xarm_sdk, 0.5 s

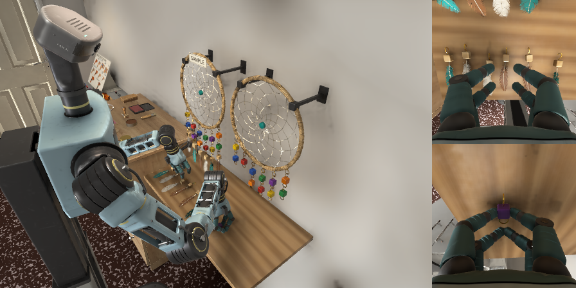R 426 -91 30, 4 -20 -98, 99 12 1, 14, tips 19 -15 130, 19 15 130, -19 6 127, -19 -5 128. L 379 217 110, 25 4 -97, 19 -98 1, 29, tips 19 23 131, 19 -23 131, -19 -23 131, -19 23 131. Base. Camera 100 -715 874, 37 76 -54, 90 -44 -1
right.set_servo_cartesian([426.1, -90.5, 30.0, 179.2, 11.8, 96.8])
right.set_gripper_position(107)
right.move_thumb(18.5, -15.5, 130.0)
right.move_index(18.6, 14.8, 130.3)
right.move_middle(-18.6, 5.8, 127.4)
right.move_ring(-18.6, -5.3, 127.5)
left.set_servo_cartesian([379.5, 216.7, 110.1, 179.7, -14.9, 10.9])
left.set_gripper_position(222)
left.move_thumb(18.6, 22.6, 130.9)
left.move_index(18.6, -22.8, 130.8)
left.move_middle(-18.6, -22.7, 130.8)
left.move_ring(-18.6, 22.8, 131.0)
base.move(0.0, 0.0, 0.0)

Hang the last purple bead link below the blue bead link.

right.set_servo_cartesian([443.9, -75.7, 104.6, 157.0, -4.7, 68.5])
right.set_gripper_position(0)
right.move_thumb(18.5, -3.5, 125.0)
right.move_index(18.6, -5.2, 121.3)
right.move_middle(-18.6, -5.1, 122.4)
right.move_ring(-18.6, 5.7, 121.5)
left.set_servo_cartesian([379.2, 216.5, 110.3, 179.7, -14.9, 10.9])
left.set_gripper_position(223)
left.move_thumb(18.6, 23.3, 131.0)
left.move_middle(-18.6, -22.7, 130.9)
left.move_ring(-18.6, 22.7, 131.0)
base.move(0.1, -0.1, 0.0)
